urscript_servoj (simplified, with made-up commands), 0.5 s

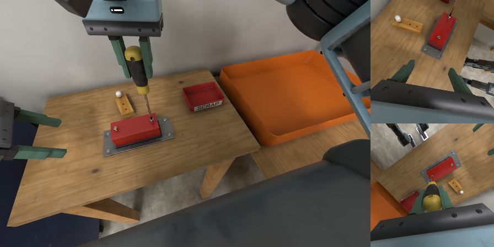R joints 138 13 -81 86 109 -103 -86, 476 -10 219, -3 3 -100, 31 95 2, 31. L joints 142 68 -108 123 113 -56 -27, 452 207 108, 14 -55 -82, -97 -26 1, 85. Torso joints 368. Base. Camera 197 -22 400, 56 -17 -81, -30 -96 0
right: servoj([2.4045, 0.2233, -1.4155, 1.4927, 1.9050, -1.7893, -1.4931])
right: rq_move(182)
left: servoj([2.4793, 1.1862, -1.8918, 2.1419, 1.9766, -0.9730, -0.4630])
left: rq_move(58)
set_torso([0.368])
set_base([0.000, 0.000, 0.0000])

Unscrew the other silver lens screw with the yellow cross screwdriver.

right: servoj([2.4333, 0.2054, -1.4576, 1.4789, 1.9223, -1.7873, -2.5025])
right: rq_move(255)
left: servoj([2.4806, 1.1855, -1.8908, 2.1408, 1.9779, -0.9744, -0.4631])
set_torso([0.367])
set_base([0.000, 0.000, 0.0001])
